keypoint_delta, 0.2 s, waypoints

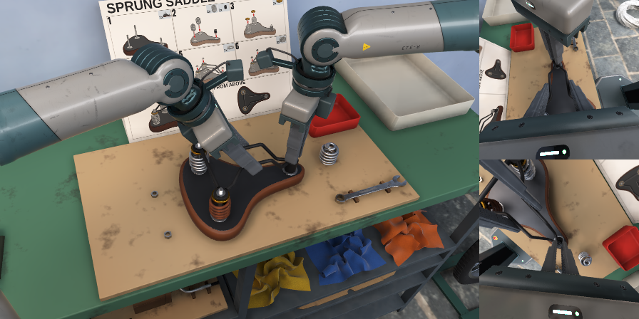R 151 581 567, 0 100 0, 48 0 88, 12. L 57 555 530, 54 82 21, 38 -1 -93, 50. Base. Camera 676, 5 73 68, 100 -8 0

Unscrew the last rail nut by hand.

R500500500517500508483500492 L500501500496500509504500491 B500500500
